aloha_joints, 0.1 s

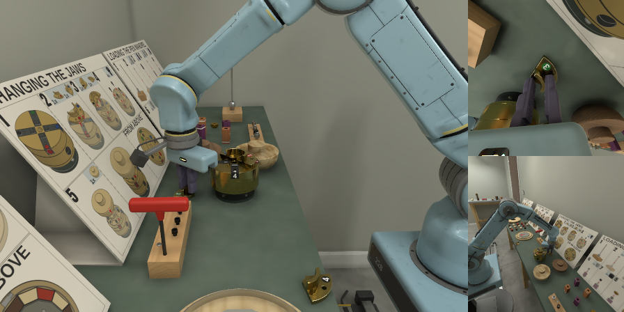R joints 16 35 3 95 -18 59 102, 582 -131 25, 0 0 -100, 77 -64 0, 16. Torso joints 434. Camera 493 474 350, -2 -92 -40, -100 3 -1
[0.284, 0.614, 0.056, 1.651, -0.319, 1.029, 1.783, 0.22, 0.434]

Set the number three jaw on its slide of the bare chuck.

[0.282, 0.618, 0.056, 1.655, -0.316, 1.020, 1.788, 0.22, 0.434]
